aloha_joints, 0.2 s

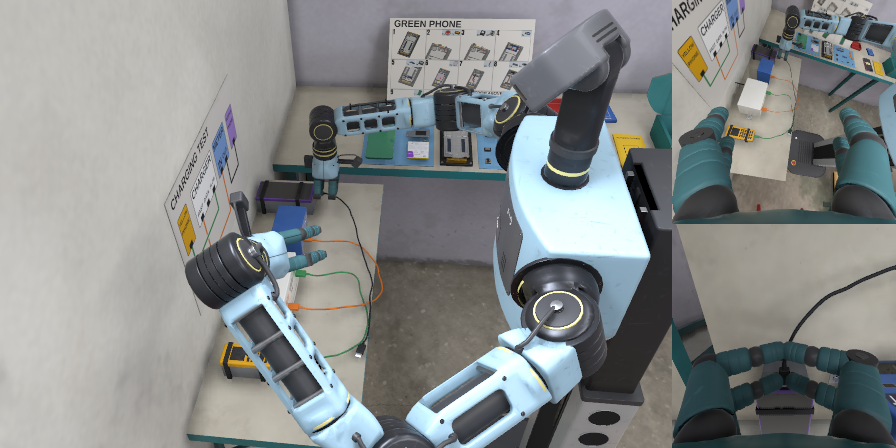R joints 38 58 -42 77 66 -85 -81, 490 -435 45, 0 0 -100, 0 100 0, 0, tips 19 -5 107, 19 5 107, -19 9 110, -19 -9 109. L joints 70 41 -31 92 -69 99 -111, 474 131 428, -3 -75 -66, -96 -15 22, 112, tips 19 66 131, 19 -66 131, -19 -66 131, -19 66 131. Torso joints 780. Base. Camera 277 731 1077, 12 -71 -69, -99 -12 -5
[1.224, 0.723, -0.547, 1.611, -1.199, 1.732, -1.932, 1.00, 0.019, 0.066, 0.131, 0.019, -0.066, 0.131, -0.019, -0.066, 0.131, -0.019, 0.066, 0.131, 0.664, 1.007, -0.733, 1.342, 1.146, -1.484, -1.418, 0.00, 0.019, -0.005, 0.107, 0.019, 0.005, 0.107, -0.019, 0.009, 0.110, -0.019, -0.009, 0.109, 0.780, 0.000, 0.000, 0.000]

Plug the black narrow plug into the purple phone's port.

[1.227, 0.718, -0.551, 1.601, -1.203, 1.733, -1.938, 1.00, 0.019, 0.066, 0.131, 0.019, -0.066, 0.131, -0.019, -0.066, 0.131, -0.019, 0.066, 0.131, 0.695, 0.973, -0.741, 1.289, 1.128, -1.487, -1.439, 0.00, 0.019, 0.007, 0.096, 0.019, -0.013, 0.089, -0.019, -0.013, 0.087, -0.019, 0.012, 0.087, 0.780, 0.000, 0.000, 0.000]
